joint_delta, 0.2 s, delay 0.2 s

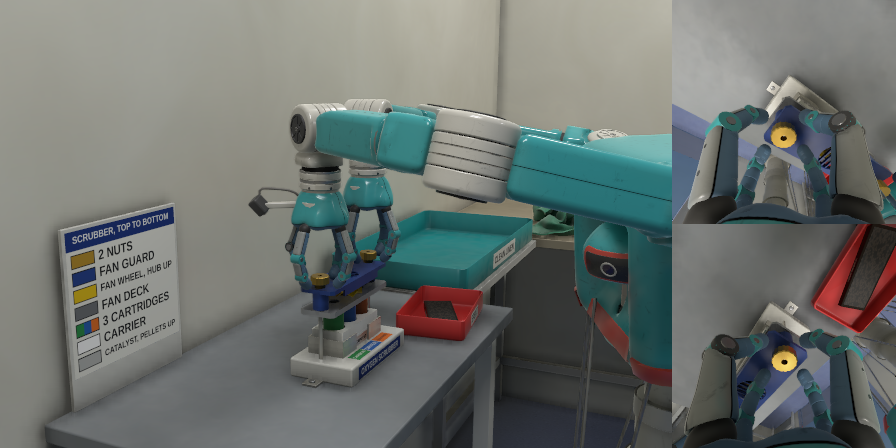R joints 99 35 -69 84 99 -96 -77, 485 -68 956, 0 0 -100, -84 54 1, 48, tips 0 -31 123, 31 0 123, 0 31 123, -31 0 123. L joints 104 33 -80 67 -76 91 23, 549 84 957, 1 -1 -100, 85 -53 1, 48, tips 0 31 123, 31 0 123, 0 -31 124, -31 0 123. Torso joints 344. Base. Camera 446 1161 1251, 7 -98 -20, -100 -7 -1

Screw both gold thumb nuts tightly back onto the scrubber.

R501500500499500500500486t500507500i492500500m500492500r509500500 L501500500499501501504482t500491500i492500500m500510500r508500500 B500500500
